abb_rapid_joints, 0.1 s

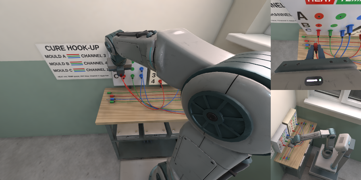R joints -10 -1 19 100 -13 55 28, 503 201 236, 48 5 -87, 11 -99 0, 13. Torso joints 319. Base. Camera 8 145 539, 76 -4 -65, -6 -100 0
MoveAbsJ [-9.8,-0.6,19.5,99.8,-13.4,54.6,28.4], vmax, fine, tool0;
g_MoveTo 12.7;
Set_torso [319.0];
Set_base [0.0,0.0,0.0];

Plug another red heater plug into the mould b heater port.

MoveAbsJ [-9.6,5.5,19.1,94.7,-18.6,54.9,34.9], vmax, fine, tool0;
g_MoveTo 0.0;
Set_base [0.1,0.0,0.0];
